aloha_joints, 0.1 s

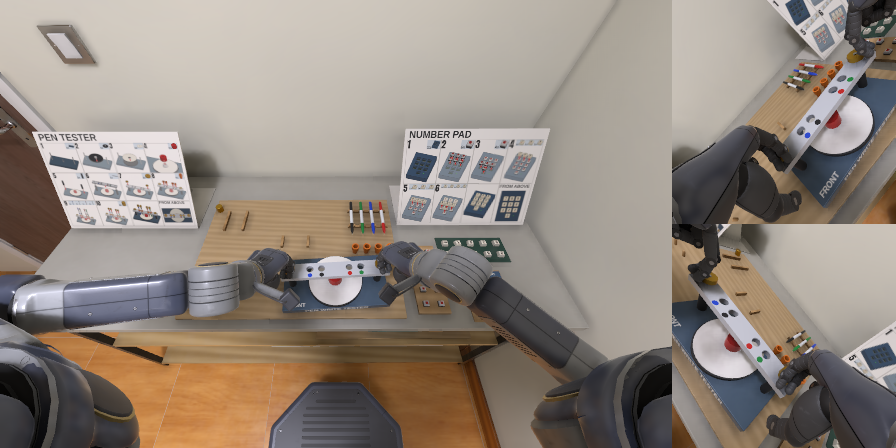R joints 73 45 -105 127 26 -74 30, 383 -131 121, 1 0 -100, 92 39 1, 33, tips 15 20 124, 23 68 125, 5 69 124, -10 40 66, -21 39 60. L joints 59 75 -118 130 24 -64 73, 366 126 122, 0 0 -100, -96 29 -1, 34, tips 15 -20 125, 24 -72 126, 7 -67 123, -10 -40 66, -21 -39 60. Torso joints 620. Base. Head 0 52. Camera 104 -3 675, 62 0 -78, 0 -100 0
[1.028, 1.313, -2.061, 2.271, 0.423, -1.116, 1.269, 0.36, 0.015, -0.020, 0.125, 0.024, -0.072, 0.126, 0.007, -0.067, 0.123, -0.010, -0.040, 0.066, -0.021, -0.039, 0.060, 1.283, 0.782, -1.838, 2.212, 0.454, -1.285, 0.526, 0.35, 0.015, 0.020, 0.124, 0.023, 0.068, 0.125, 0.005, 0.069, 0.124, -0.010, 0.040, 0.066, -0.021, 0.039, 0.060, 0.620, 0.000, 0.000, 0.000, 0.000, 0.902]

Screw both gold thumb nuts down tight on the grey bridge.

[1.065, 1.362, -2.047, 2.220, 0.485, -1.031, 1.218, 0.39, 0.015, -0.020, 0.125, 0.024, -0.074, 0.126, 0.006, -0.073, 0.125, -0.010, -0.040, 0.066, -0.021, -0.039, 0.059, 1.170, 0.740, -1.801, 2.192, 0.416, -1.331, 0.567, 0.39, 0.015, 0.020, 0.124, 0.023, 0.073, 0.126, 0.007, 0.074, 0.126, -0.010, 0.040, 0.066, -0.021, 0.039, 0.060, 0.619, 0.000, 0.000, 0.000, 0.001, 0.903]
